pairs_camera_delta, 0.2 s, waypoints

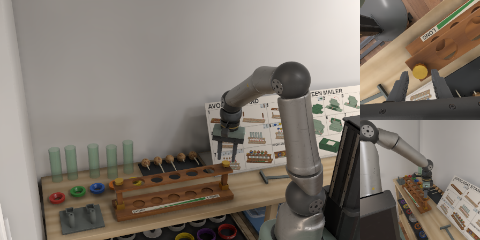R 170 135 1571, -4 90 44, -98 -12 17, 40. Base. Camera 985, 3 -89 -45

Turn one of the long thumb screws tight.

position x=+0 y=+3 z=+1 rotation rx=+0.5 ry=-0.4 rz=-0.4 | base forward=+0 left=+0 turn_left=+0.0
